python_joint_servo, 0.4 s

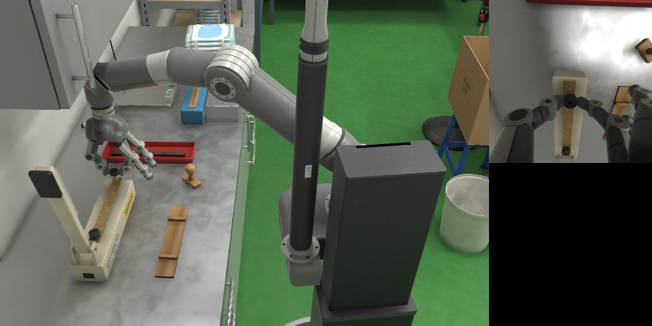R joints -75 46 -15 65 -9 86 132, 310 630 1031, -9 1 -100, -15 -99 0, 20, tips 0 -23 175, 30 106 170, 0 20 177, -30 107 170. Torso joints 776. Base. Camera -863 333 1980, 77 -5 -63, -8 -100 -2
arm.servo_j([-1.302, 0.799, -0.259, 1.141, -0.154, 1.495, 2.311])
arm.gripper.move(0.020)
arm.move_thumb(0.000, -0.023, 0.175)
arm.move_index(0.030, 0.106, 0.170)
arm.move_middle(0.000, 0.020, 0.177)
arm.move_ring(-0.030, 0.107, 0.170)
torso.move(0.776)
base.move(0.000, 0.000, 0.000)

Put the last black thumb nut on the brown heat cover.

arm.servo_j([-1.288, 0.811, -0.259, 1.129, -0.152, 1.494, 2.299])
arm.gripper.move(0.006)
arm.move_thumb(0.000, -0.016, 0.172)
arm.move_index(0.030, 0.095, 0.176)
arm.move_middle(0.000, 0.008, 0.173)
arm.move_ring(-0.030, 0.102, 0.173)
